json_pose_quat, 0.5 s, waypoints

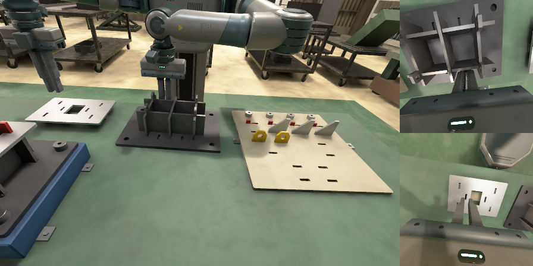R 508 -380 92, 0 0 -100, 1 100 0, 13. L 489 -43 25, 0 0 -100, -4 -100 0, 6. Camera 1072 50 358, -80 4 -60, 1 100 6
{"right": {"position": [0.508, -0.380, 0.092], "rotation": [0.000, 0.004, 1.000, 0.002], "gripper": 0.013}, "left": {"position": [0.489, -0.043, 0.025], "rotation": [0.000, -1.000, 0.022, 0.001], "gripper": 0.006}}

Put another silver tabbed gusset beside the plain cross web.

{"right": {"position": [0.508, -0.381, 0.092], "rotation": [0.000, 0.004, 1.000, 0.001]}, "left": {"position": [0.490, -0.044, 0.028], "rotation": [0.001, -1.000, 0.022, 0.001], "gripper": 0.018}}
